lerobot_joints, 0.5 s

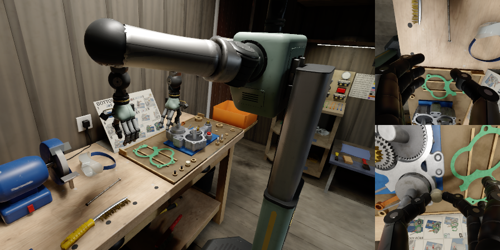R joints 95 8 -110 90 -70 5 82, 504 6 169, 0 0 -100, -1 100 0, 16, tips 0 -19 145, 23 78 145, 0 14 146, -23 79 145. L joints 113 66 -121 115 -78 5 -43, 451 371 232, -1 0 -100, 100 -1 -1, 42, tips 0 31 144, 23 -30 146, 0 -29 146, -23 -29 146. Torso joints 917. Base. Camera -198 833 632, 54 -74 -40, -80 -60 4
{"right_j1.pos": 95.2, "right_j2.pos": 7.5, "right_j3.pos": -110.3, "right_j4.pos": 90.0, "right_j5.pos": -70.2, "right_j6.pos": 4.7, "right_j7.pos": 82.0, "right_grip.pos": 12, "right_thumb_x.pos": 0.0, "right_thumb_y.pos": -18.9, "right_thumb_z.pos": 144.5, "right_index_x.pos": 23.0, "right_index_y.pos": 78.1, "right_index_z.pos": 145.1, "right_middle_x.pos": 0.0, "right_middle_y.pos": 14.4, "right_middle_z.pos": 146.2, "right_ring_x.pos": -23.0, "right_ring_y.pos": 78.7, "right_ring_z.pos": 145.1, "left_j1.pos": 113.0, "left_j2.pos": 65.7, "left_j3.pos": -120.7, "left_j4.pos": 114.7, "left_j5.pos": -77.6, "left_j6.pos": 4.6, "left_j7.pos": -43.3, "left_grip.pos": 33, "left_thumb_x.pos": 0.0, "left_thumb_y.pos": 30.8, "left_thumb_z.pos": 144.5, "left_index_x.pos": 23.0, "left_index_y.pos": -29.6, "left_index_z.pos": 146.3, "left_middle_x.pos": 0.0, "left_middle_y.pos": -29.0, "left_middle_z.pos": 146.3, "left_ring_x.pos": -23.0, "left_ring_y.pos": -29.3, "left_ring_z.pos": 146.5, "t1.pos": 917.1, "forward.pos": 0.0, "left.pos": 0.0, "turn_left.pos": 0.0}

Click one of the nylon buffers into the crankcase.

{"right_j1.pos": 90.6, "right_j2.pos": 6.8, "right_j3.pos": -112.0, "right_j4.pos": 89.6, "right_j5.pos": -67.7, "right_j6.pos": 0.9, "right_j7.pos": 82.4, "right_grip.pos": 1, "right_thumb_x.pos": 0.0, "right_thumb_y.pos": -7.1, "right_thumb_z.pos": 140.2, "right_index_x.pos": 23.0, "right_index_y.pos": 78.4, "right_index_z.pos": 145.0, "right_middle_x.pos": 0.0, "right_middle_y.pos": -3.9, "right_middle_z.pos": 138.2, "right_ring_x.pos": -23.0, "right_ring_y.pos": 78.5, "right_ring_z.pos": 145.2, "left_j1.pos": 113.0, "left_j2.pos": 65.7, "left_j3.pos": -120.7, "left_j4.pos": 114.7, "left_j5.pos": -77.6, "left_j6.pos": 4.6, "left_j7.pos": -43.3, "left_grip.pos": 33, "left_thumb_x.pos": 0.0, "left_thumb_y.pos": 31.5, "left_thumb_z.pos": 144.4, "left_index_x.pos": 23.0, "left_index_y.pos": -29.4, "left_index_z.pos": 146.2, "left_middle_x.pos": 0.0, "left_middle_y.pos": -28.7, "left_middle_z.pos": 146.2, "left_ring_x.pos": -23.0, "left_ring_y.pos": -29.1, "left_ring_z.pos": 146.5, "t1.pos": 917.1, "forward.pos": 0.0, "left.pos": 0.0, "turn_left.pos": 0.0}
